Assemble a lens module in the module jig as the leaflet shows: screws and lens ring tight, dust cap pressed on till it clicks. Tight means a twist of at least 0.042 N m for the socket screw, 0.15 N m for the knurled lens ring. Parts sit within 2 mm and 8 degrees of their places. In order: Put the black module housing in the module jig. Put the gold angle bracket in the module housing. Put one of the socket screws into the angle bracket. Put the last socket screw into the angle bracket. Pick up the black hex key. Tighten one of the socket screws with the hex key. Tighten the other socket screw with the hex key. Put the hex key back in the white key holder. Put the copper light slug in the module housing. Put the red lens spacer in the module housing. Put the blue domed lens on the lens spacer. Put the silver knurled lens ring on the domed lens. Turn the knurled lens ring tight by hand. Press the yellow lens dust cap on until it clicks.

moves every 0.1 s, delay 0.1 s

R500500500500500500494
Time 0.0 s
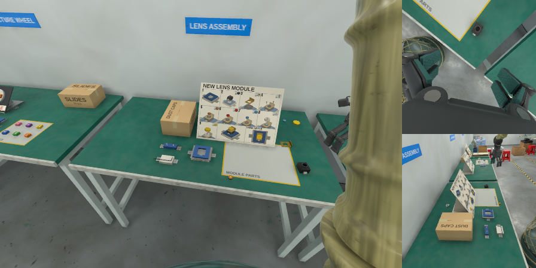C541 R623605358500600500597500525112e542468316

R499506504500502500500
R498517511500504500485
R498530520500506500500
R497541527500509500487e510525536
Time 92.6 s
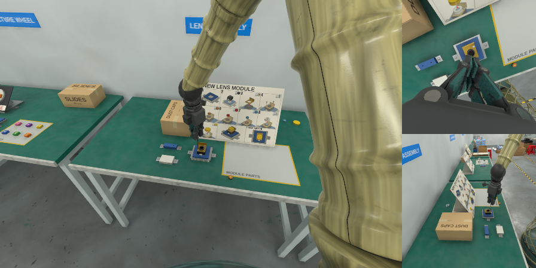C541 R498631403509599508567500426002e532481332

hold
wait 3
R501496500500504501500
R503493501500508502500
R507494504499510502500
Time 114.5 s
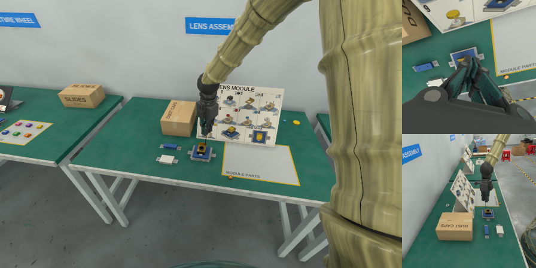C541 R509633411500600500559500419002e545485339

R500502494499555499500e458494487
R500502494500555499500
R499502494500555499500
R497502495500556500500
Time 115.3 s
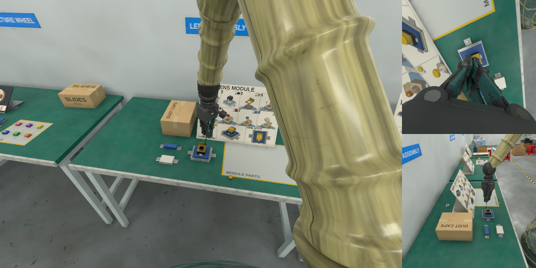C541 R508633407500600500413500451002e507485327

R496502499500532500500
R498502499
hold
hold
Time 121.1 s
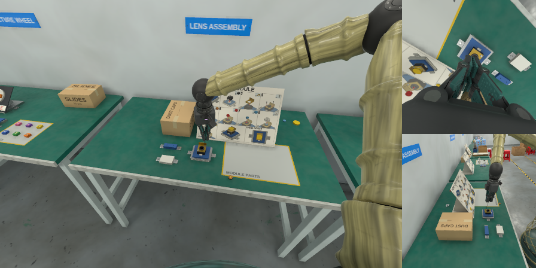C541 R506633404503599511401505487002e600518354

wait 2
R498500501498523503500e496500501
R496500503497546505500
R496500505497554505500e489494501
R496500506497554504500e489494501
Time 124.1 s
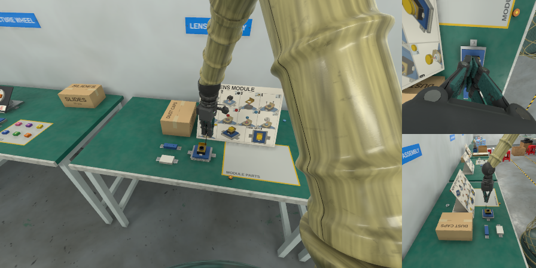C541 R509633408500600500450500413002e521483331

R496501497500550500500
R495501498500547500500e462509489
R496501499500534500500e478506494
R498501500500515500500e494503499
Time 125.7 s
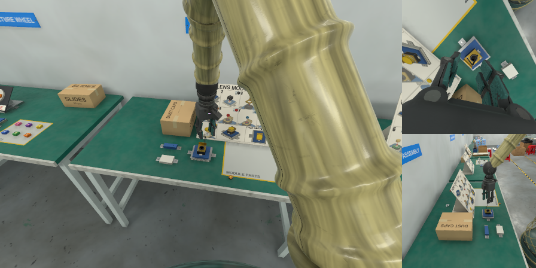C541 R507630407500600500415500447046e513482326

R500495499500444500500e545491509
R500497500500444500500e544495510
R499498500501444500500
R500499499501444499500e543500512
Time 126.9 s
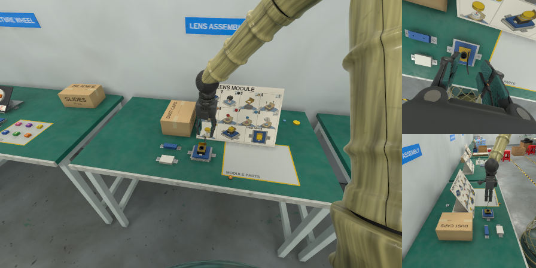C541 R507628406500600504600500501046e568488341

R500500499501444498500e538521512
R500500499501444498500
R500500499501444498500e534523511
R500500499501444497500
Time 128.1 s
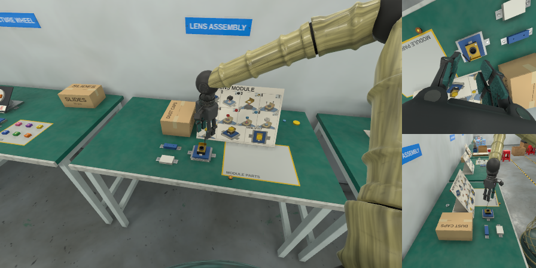C541 R507628405499600507418496557046e602515351

R500500499501448497500e512516503
R500500499502454497500
R499500499501472498500
hold
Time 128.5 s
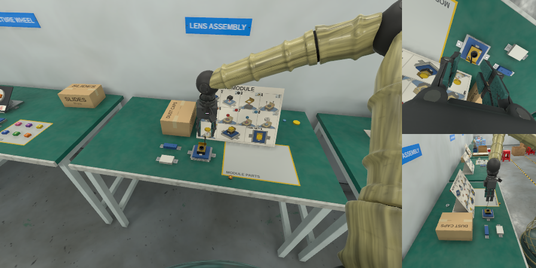C541 R507628405499600508401500489046e605519352

hold
hold
hold
R500499500
hold
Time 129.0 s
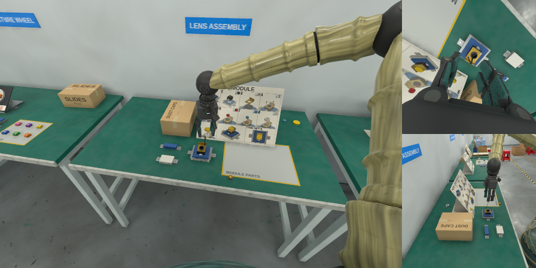C541 R507628405499600508401500486046e605519352

hold
hold
R498506499501497497494
R496512498502494495487e486500507
R495512498502495495500e488501507
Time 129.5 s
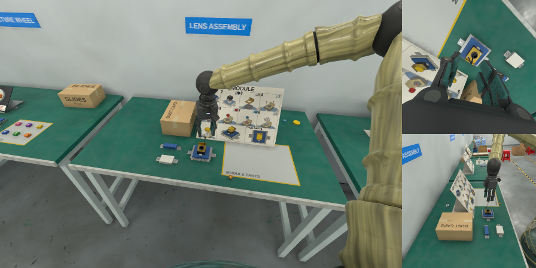C541 R507630405501600509402503483041e602519354

R497508499502497497493
R500505499
hold
R499501500
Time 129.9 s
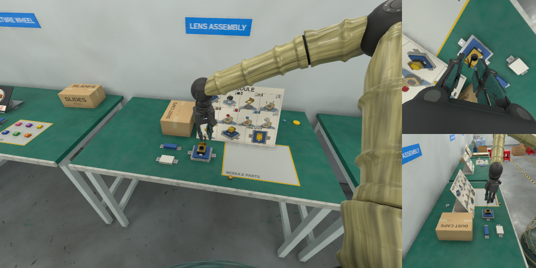C541 R506633404504599511402507479026e600520355

R499500500500500500474
hold
hold
hold
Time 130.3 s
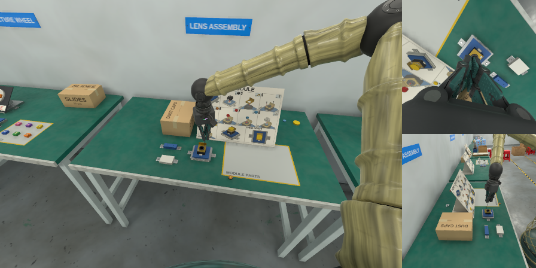C541 R506633404504599511402507479002e600520355

hold
hold
R498500501499524503500
R497501503498548505500e490495501
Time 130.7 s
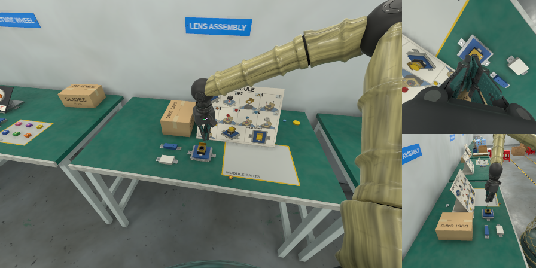C541 R506633404504599510402506483002e599519355

R496500505497556505500
R497500506497556505500e490493500
R498500507497557504500e490493500
R498500507497557503500
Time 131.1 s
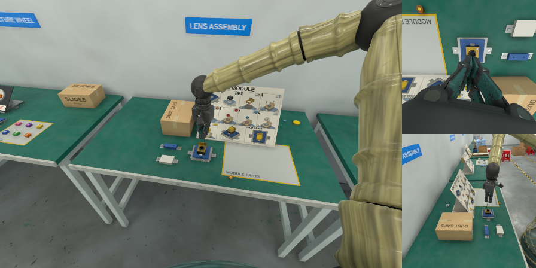C541 R505633407502600503422500563002e595516355

R498500506498556502500
R498500505499554501500e481483496
R499500504500555500500e479482495
R500500504500556499500e476480494
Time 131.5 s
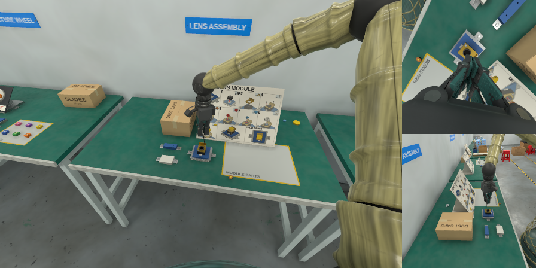C541 R504633409499600500495500600002e587509353

R501500505500557499500e474479493
R502500505500557499500e472479492
R503500504500557500500e471479490
R504500502500557500500e469479489
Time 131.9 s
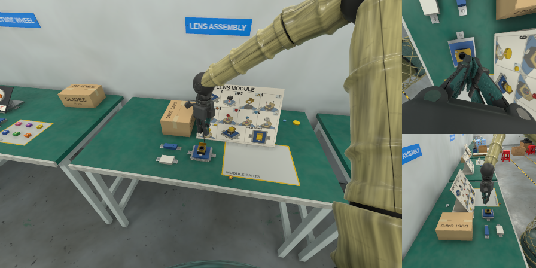C541 R505633411500600500573500568002e575500350

R505500501500556499500e467480489
R505500500500556499500e465481489
R505500499500557499500e464482488
R505501498499557500500
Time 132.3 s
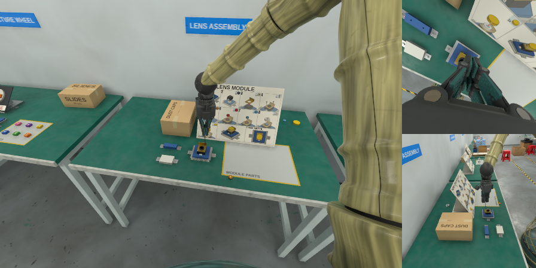C541 R507633412500600500599500489002e560491344

R504501497499557500500
R503501496500557500500
R502501495500556499500e459489486
R501501495500556499500e460492487
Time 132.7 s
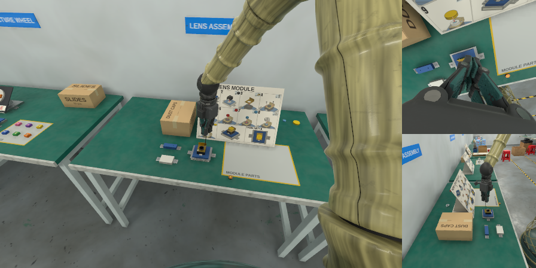C541 R509633411500600500564500423002e547486340

R501501495500557500500
R500501494500557500500
R498501494500557500500
R496502495500554500500e457502487
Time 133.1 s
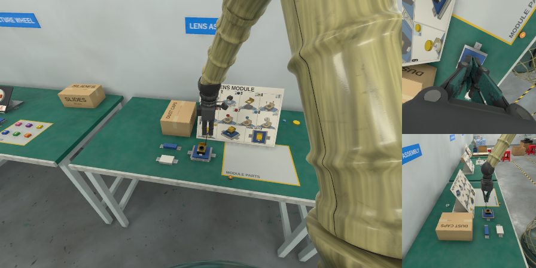C541 R509633409500600500473500404002e524483332

R497502498499535500500e473503493
R499502499500513500500
R500502500
hold
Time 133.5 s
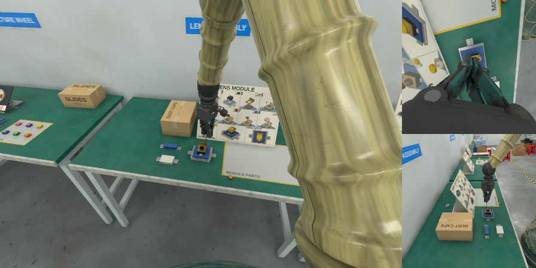C541 R509633408500600500436500423002e517484329

hold
R497500502498489497500
R495499505496480494500
R494498505495485494500
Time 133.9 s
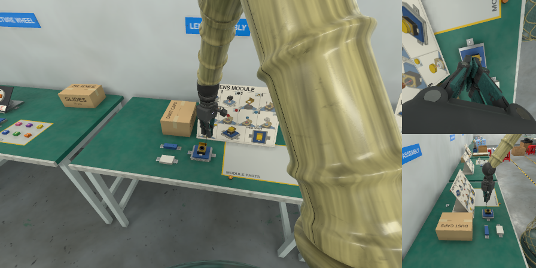C541 R508633408503600499444501417002e514485330

R494498503496495494500
R496498500498499496500
R499498499
R501498499
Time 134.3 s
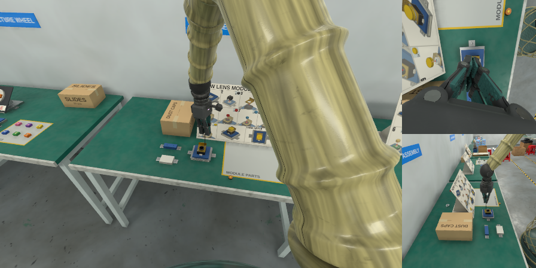C541 R506632409511599494452500412002e510487330

R501498499
R498498501
R497499502e503500502
R499500500
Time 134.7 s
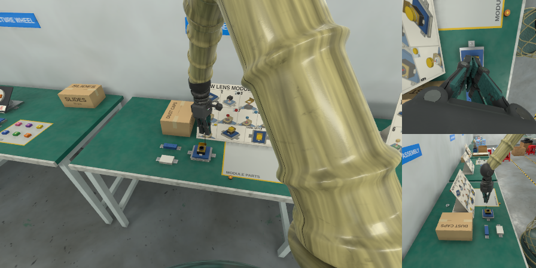C541 R506631410511599495452500412002e510487330

R502500498
R502499497
hold
hold
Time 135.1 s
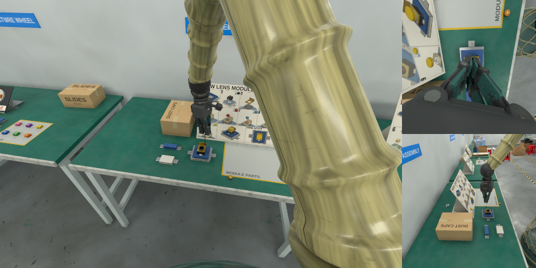C541 R506631409511599495452500412002e510487330

hold
hold
hold
hold
R496490499500496500500
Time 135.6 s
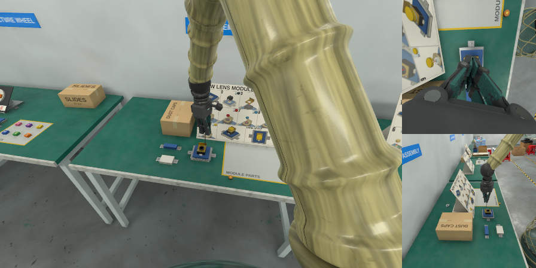C541 R506631409511599494452500412002e510487330

R489481497500490501500
R475483493500477502500
R462492490499464503500
R455498489499457503500e511495499
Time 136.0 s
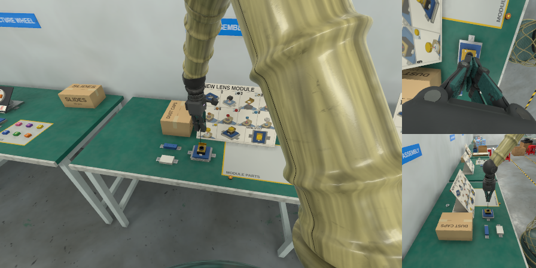C541 R496625407509600498484499401002e512483326

R454500488500455503500e512497501
R454499487501455502500e509499502
R453499487501455502500e507500504
R452500488501455501500e504502506
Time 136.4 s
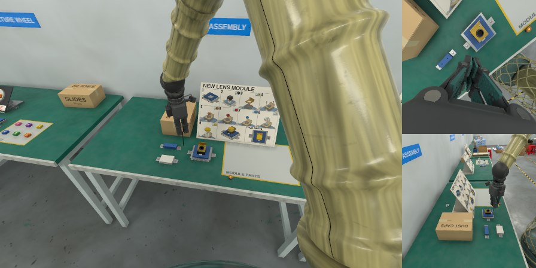C541 R476625401507600504550500413002e515482327

R453501488501455500500e502505507
R454503488502456500500e499507508
R456508488502458499500e496510510
R466523491502467499500e489517514
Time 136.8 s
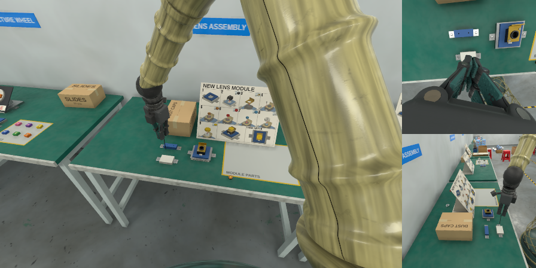C541 R455627396504599510593500463002e514485330

R478538494501479499500e484523516
R490537498501490500500
R499527499
R510515497
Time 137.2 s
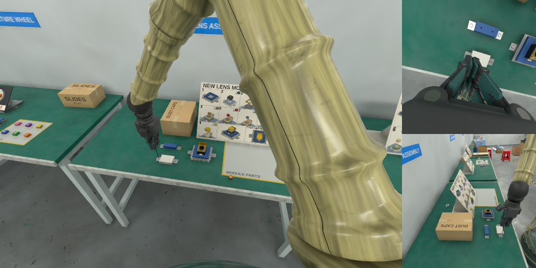C541 R450640394503599512599499483002e509492334

R518509496
R524508496
R526512495
R524517495
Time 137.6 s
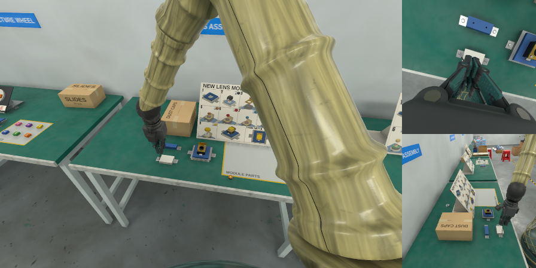C541 R458644393502599512598500483002e510492335

R520521496
R514525498e499511511
R509526499e495514511
R504523499e491513508
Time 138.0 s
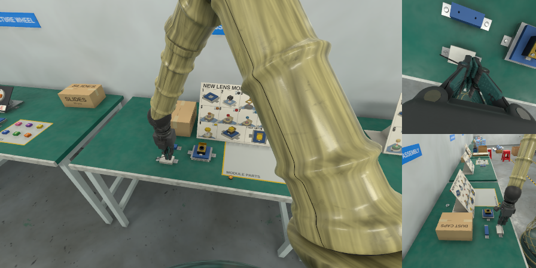C541 R465654392502599512598500482002e511495338

R500518499e491511505
R500510499e494506503
Re497502500
hold
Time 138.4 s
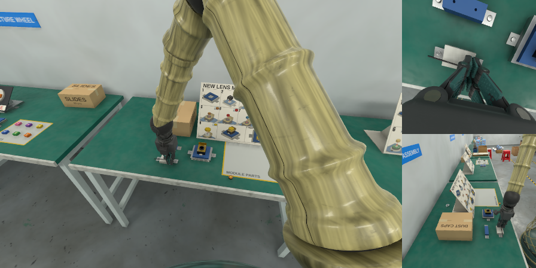C541 R466660392502599512598500482002e508499341

hold
R500500500500500500510
R500500500
hold
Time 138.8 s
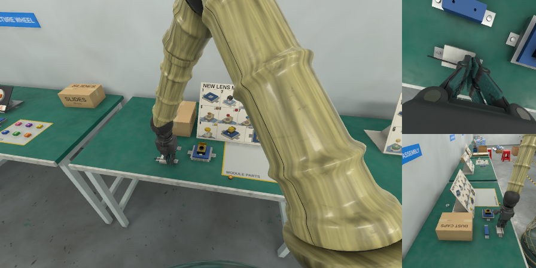C541 R466660392502599512598500482016e508499341

hold
hold
hold
R500489500
R501476500500500500503
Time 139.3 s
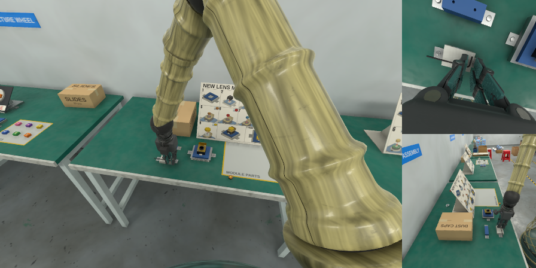C541 R466660392502599512598500482016e508499341

R507463497500502500500
R517459493499504501507
R533469489498507501500
R548484485497510501505e537479492
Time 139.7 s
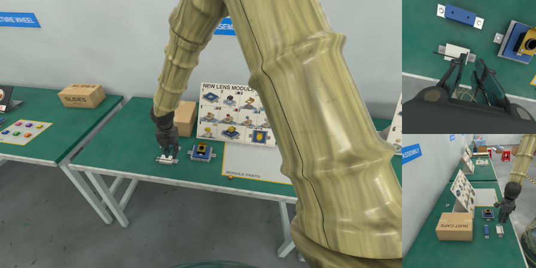C541 R471644390502599511598501478024e520486334

R554495483497512502500e537484495
R555499483497512501506e535486495
R555500482497512501500
R555500481497512501505
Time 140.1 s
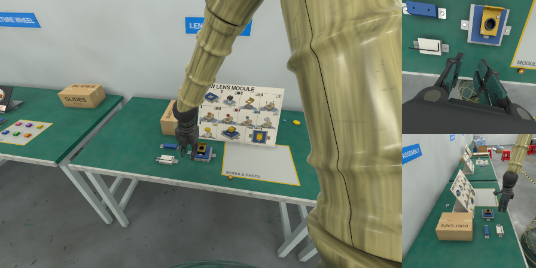C541 R495642382501600507592502462035e535480331

R556500482497512500500
R556500482497512500506
R554502482497512500500
R552507483497511500500e532498499
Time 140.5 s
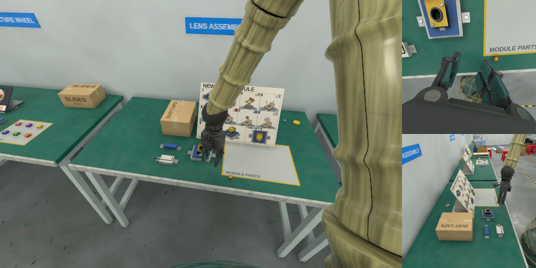C541 R519642374500600503584502445046e550476328

R540520488498508500500e519508511
R526531492498505500500
R512531497499503499500
R503523499
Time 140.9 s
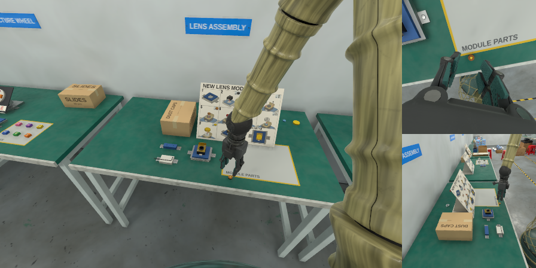C541 R534652369499600500577501437046e554482335

R500511499
R499503499
hold
hold
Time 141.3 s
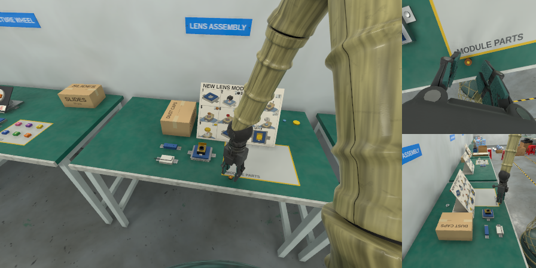C541 R535656369500600500577500436047e552484337

hold
hold
hold
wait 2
R500506500500500500497
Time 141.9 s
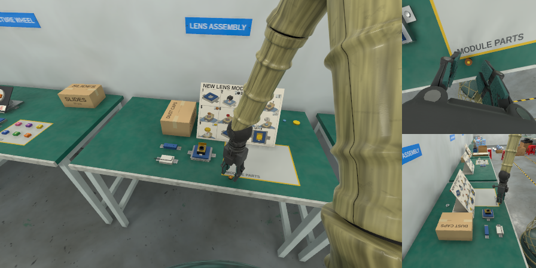C541 R535656369500600500577500436046e552484337

R500513501500500500494
R499515502
R499512501500500500496
R500508500
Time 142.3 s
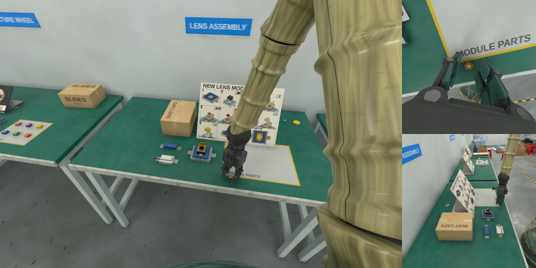C541 R535662370500600500577500436036e549488341

R500506499500500500496
R500505500
hold
hold
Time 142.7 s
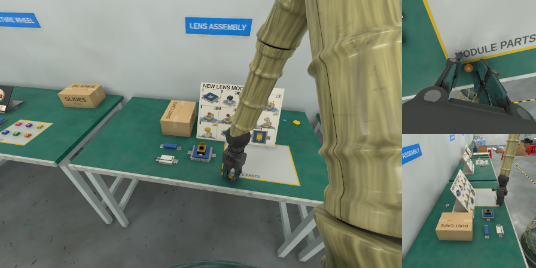C541 R535664370500600500577500436032e548489343

hold
R500499500500500500496
R500497500500500500492
hold
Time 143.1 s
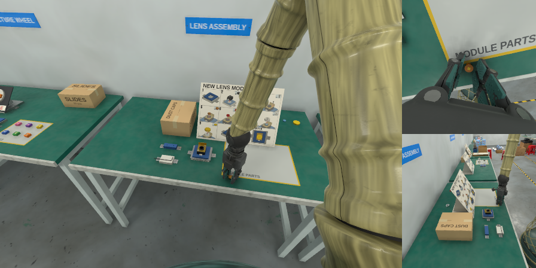C541 R535663370500600500577500436024e548489343

hold
R499499500500500500476
hold
R500500499
